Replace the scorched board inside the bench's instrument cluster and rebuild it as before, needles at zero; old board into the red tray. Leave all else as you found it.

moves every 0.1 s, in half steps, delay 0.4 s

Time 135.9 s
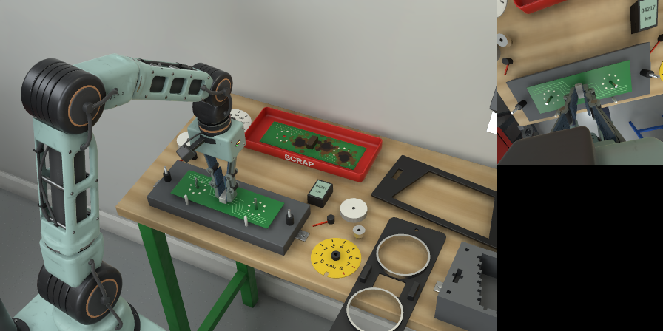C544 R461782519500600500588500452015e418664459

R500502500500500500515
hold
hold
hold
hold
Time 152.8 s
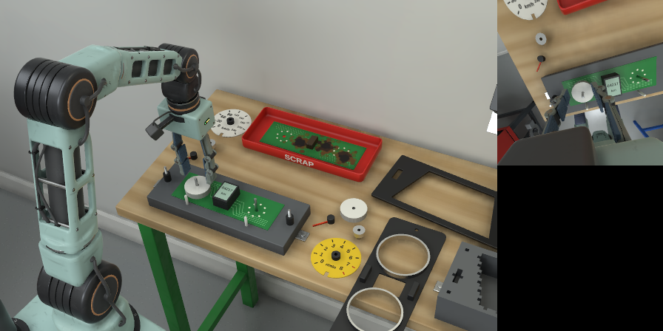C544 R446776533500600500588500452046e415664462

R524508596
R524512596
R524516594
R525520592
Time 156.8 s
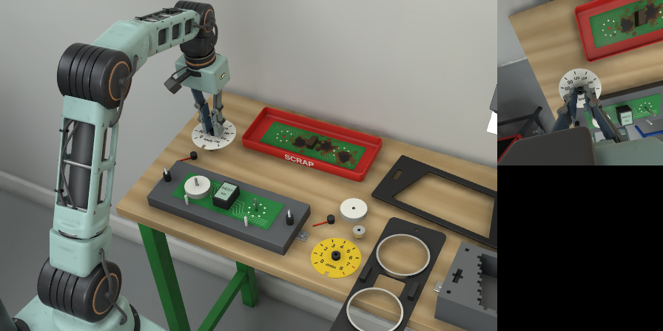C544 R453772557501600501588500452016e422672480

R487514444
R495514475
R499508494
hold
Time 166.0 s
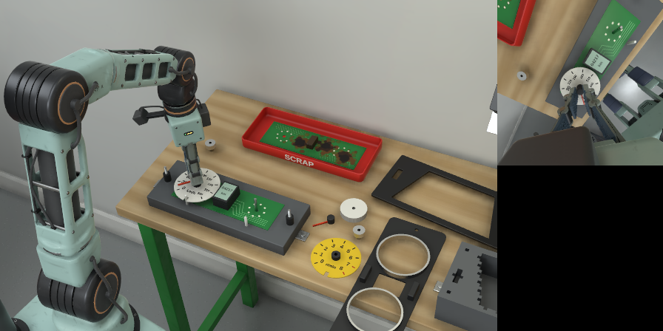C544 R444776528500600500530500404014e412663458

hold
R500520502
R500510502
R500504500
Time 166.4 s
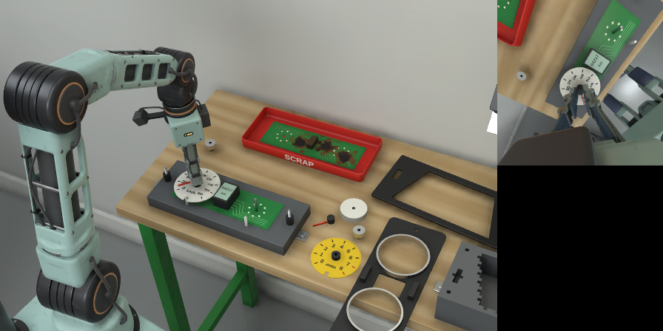C544 R444776527501600500530500404014e412663458

R500498500
R500496500
hold
hold
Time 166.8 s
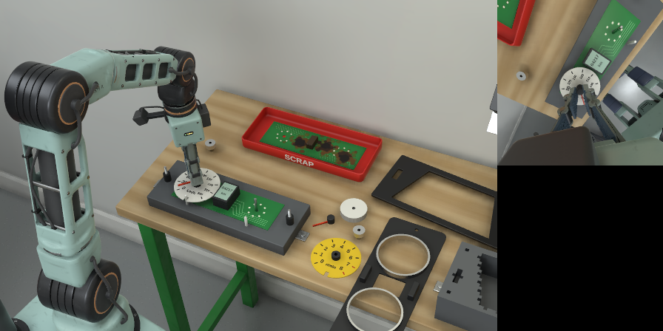C544 R444776528500600500530500405014e412663458

R500494502500500500515
hold
hold
hold
hold
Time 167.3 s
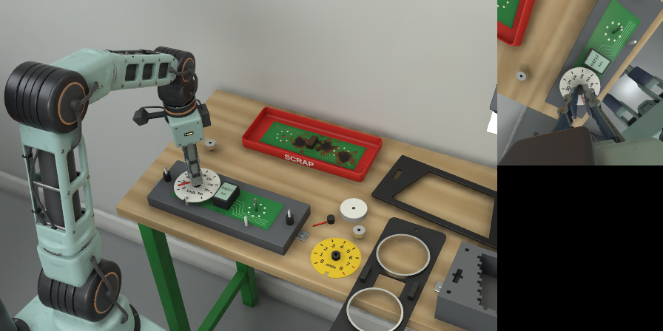C544 R444776528500600500530500405015e412663458

hold
R506486497500496500539
R521472495500490500500
R552470488500482502500
R582478486500474502500
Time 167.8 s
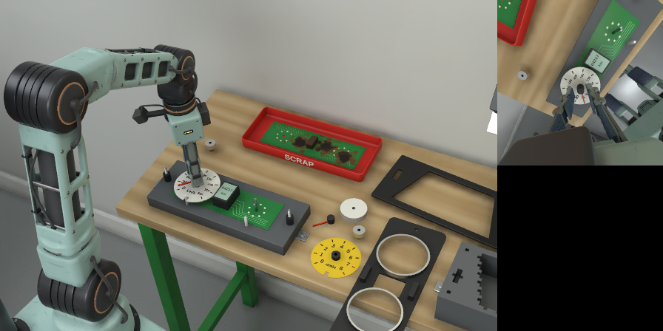C544 R444775528500600500530500405030e412663458

R597490482500472500500
R602496479500474500500
R604500479500476500500
R605504481500476498500
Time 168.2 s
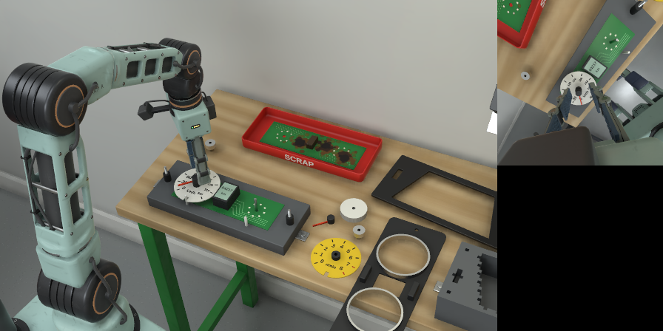C544 R453770526500600500539500408056e414663458

R603508481500476498500
R602510479500478498500
R601514481500478498500
R601516483500476498500
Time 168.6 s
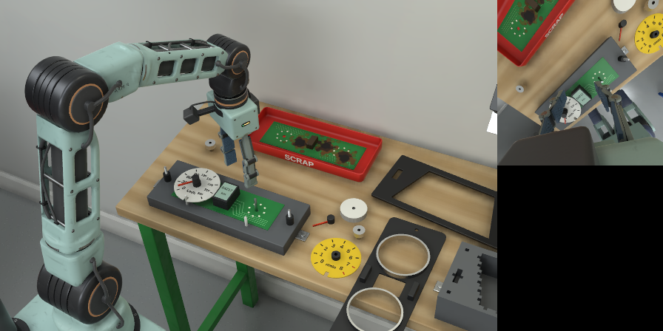C544 R472769522499600500555501416069e419665462

R603522481500476498500
R601526481500476498500
R597534482500474498500
R587540483500474498500
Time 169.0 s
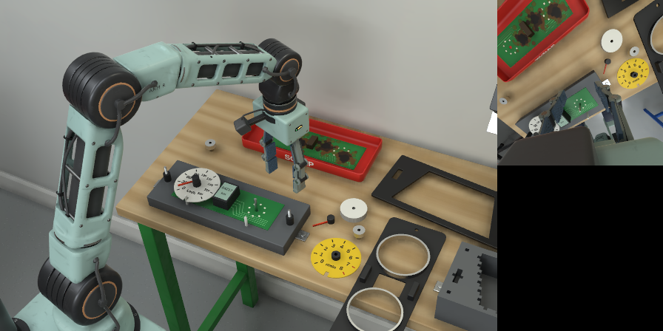C544 R498772517499600500570500429069e434671469

R562544488500480498500
R535542494500486498500
R514526500500492498500
R504510501
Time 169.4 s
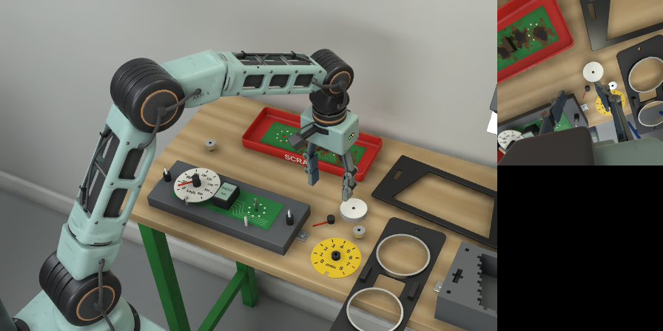C544 R517777514499600500581501442069e446678472

R500502500
R498502500
hold
hold
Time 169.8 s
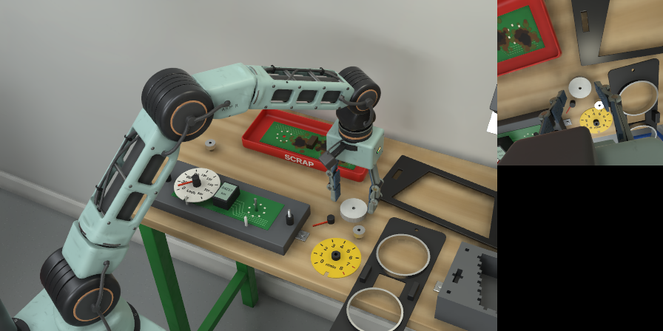C544 R527785512499600500588500452069e454684474

hold
R500512500500498500500
R498524500
R498524500
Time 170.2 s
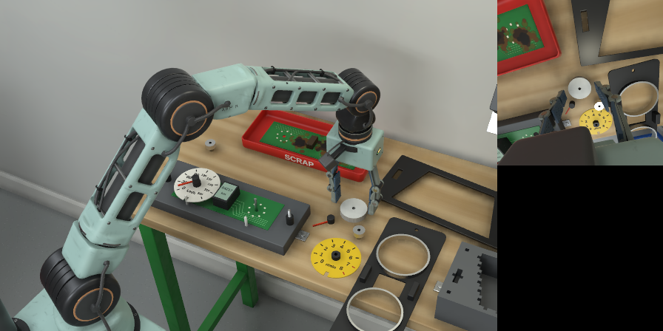C544 R527786512500600500588500452069e454684474

R498516500
hold
hold
R500500500500500500477
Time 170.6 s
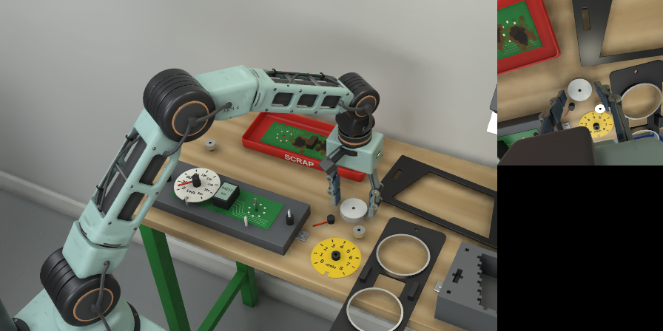C544 R527789512500600500588500452069e455685474

hold
hold
hold
hold
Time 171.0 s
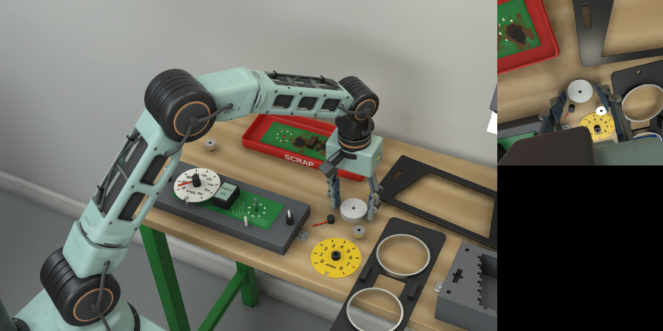C544 R527790512500600500588500452069e455685475

hold
hold
hold
R494480501
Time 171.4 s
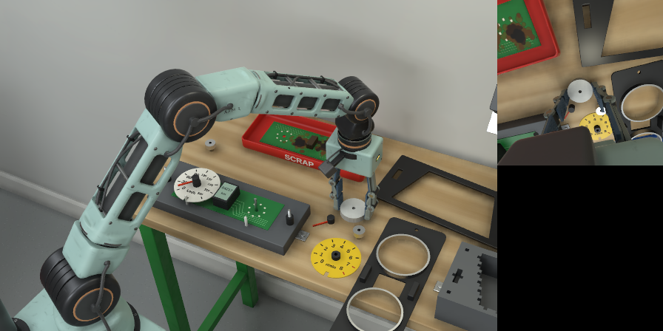C544 R527790512500600500588500452055e455685475

R484458500
R458440499
R432436497
R412442497
R402454497
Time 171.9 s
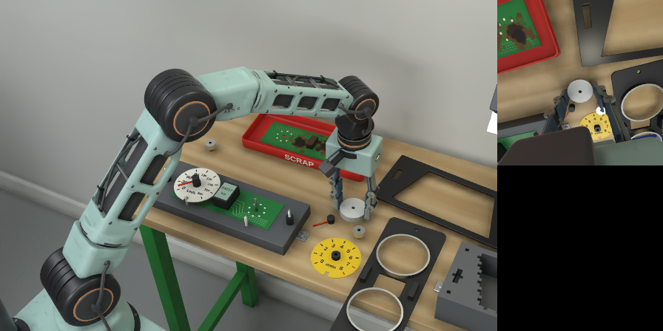C544 R526789512500600500588500452054e454684474

R396464497
R396472497500502502500
R394480496
R398488497
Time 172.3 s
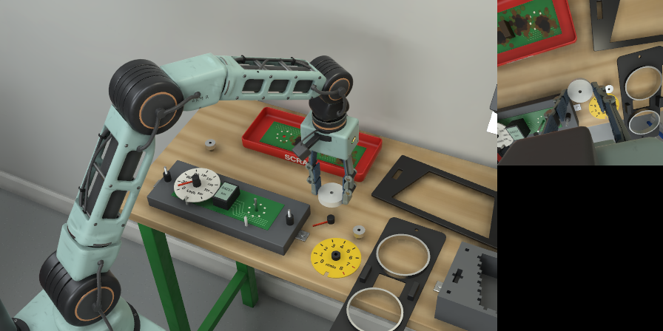C544 R510775511501600500588499452054e437672467

R420502498
R444514499
R472514498
R492508499
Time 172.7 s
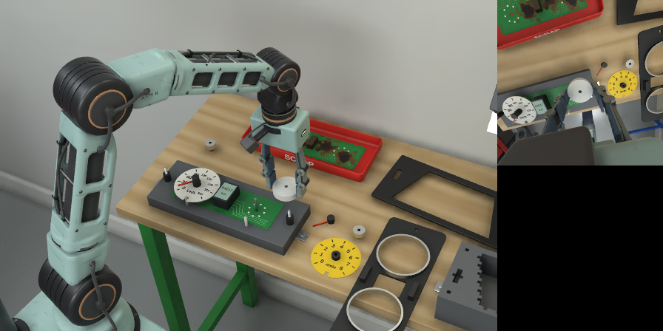C544 R490769511501600500588499452054e425666460

R500504500
hold
hold
R500504500
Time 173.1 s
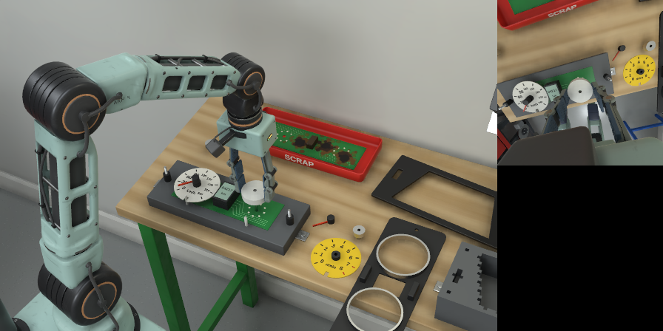C544 R476771510500600500588500452054e418663455

R500510500
R500512500
R500512500
R500520500
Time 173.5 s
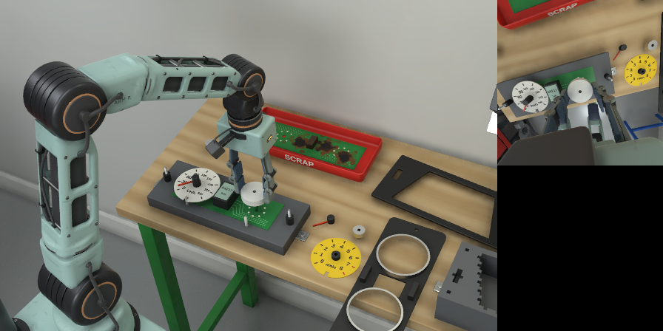C544 R476771510500600500588500452054e419663456

R500530500
R500536500
R500534500
R500524500
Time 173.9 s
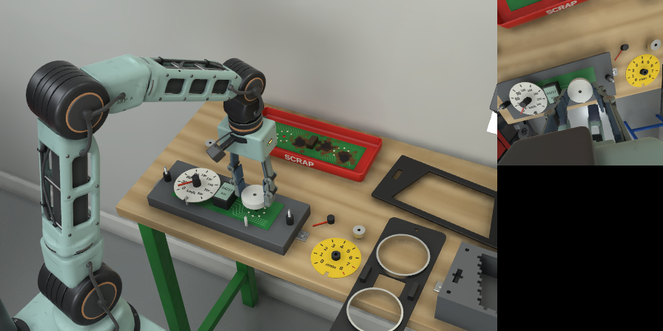C544 R476774510500600500588500452054e419664456

R500514500
hold
hold
R500504500500500500513
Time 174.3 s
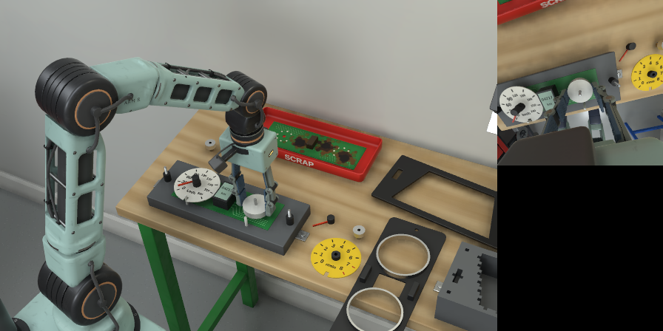C544 R476782510500600500588500452054e422665459

hold
hold
R500498500
hold
